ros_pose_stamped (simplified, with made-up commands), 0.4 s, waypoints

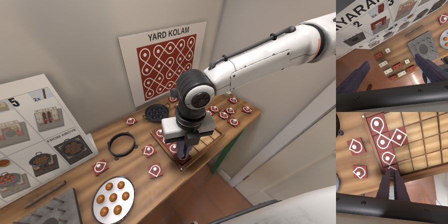R 333 -127 47, 0 0 -100, -6 -100 0, 10. L 276 430 238, 0 0 -100, 0 -100 0, 128. Base. Head -16 45. Camera 148 -22 450, 68 -19 -71, -27 -96 0
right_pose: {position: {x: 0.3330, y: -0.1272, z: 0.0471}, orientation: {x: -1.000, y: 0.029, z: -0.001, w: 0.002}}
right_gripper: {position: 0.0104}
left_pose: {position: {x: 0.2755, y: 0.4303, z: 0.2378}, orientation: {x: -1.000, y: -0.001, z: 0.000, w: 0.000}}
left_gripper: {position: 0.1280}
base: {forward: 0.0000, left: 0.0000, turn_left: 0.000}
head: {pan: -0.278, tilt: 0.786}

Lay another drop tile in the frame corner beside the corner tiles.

right_pose: {position: {x: 0.3327, y: -0.1268, z: 0.0385}, orientation: {x: -1.000, y: 0.028, z: -0.002, w: 0.002}}
right_gripper: {position: 0.0004}
